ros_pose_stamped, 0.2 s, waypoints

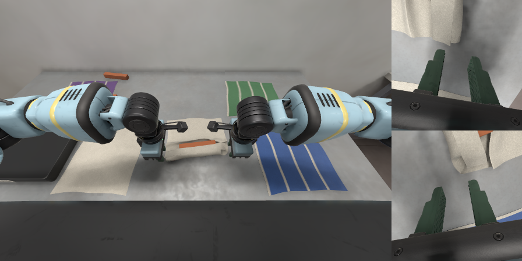R 408 -130 872, 13 0 -99, 99 0 13, 31. L 389 119 875, 1 0 -100, -100 0 -1, 31. Base. Head 0 55. Camera 181 0 1311, 57 0 -82, 0 -100 0
right_pose: {position: {x: 0.4078, y: -0.1302, z: 0.8718}, orientation: {x: 0.706, y: 0.706, z: 0.046, w: 0.046}}
right_gripper: {position: 0.0306}
left_pose: {position: {x: 0.3888, y: 0.1191, z: 0.8751}, orientation: {x: -0.706, y: 0.708, z: -0.001, w: 0.003}}
left_gripper: {position: 0.0305}
base: {forward: 0.0000, left: 0.0000, turn_left: 0.000}
head: {pan: -0.001, tilt: 0.960}

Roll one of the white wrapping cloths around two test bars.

right_pose: {position: {x: 0.4053, y: -0.1282, z: 0.8705}, orientation: {x: 0.702, y: 0.701, z: 0.089, w: 0.090}}
left_pose: {position: {x: 0.3885, y: 0.1190, z: 0.8747}, orientation: {x: -0.706, y: 0.708, z: -0.001, w: 0.003}}
base: {forward: 0.0001, left: 0.0001, turn_left: 0.000}
head: {pan: 0.000, tilt: 0.959}
